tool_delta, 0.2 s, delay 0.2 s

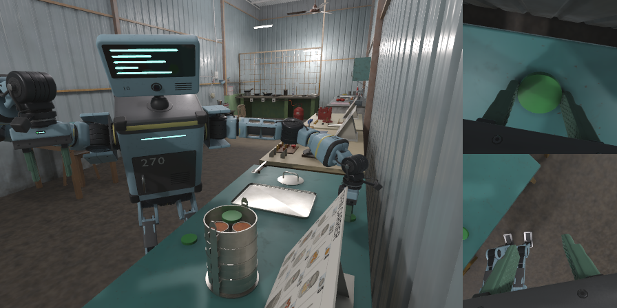R -450 210 591, 2 100 -3, -89 0 -46, 57. L 444 519 886, 0 100 1, -51 1 -86, 56. Base. Camera 534, -1 28 96, 100 3 0

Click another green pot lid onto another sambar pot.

L500500487500500500484 B500500500
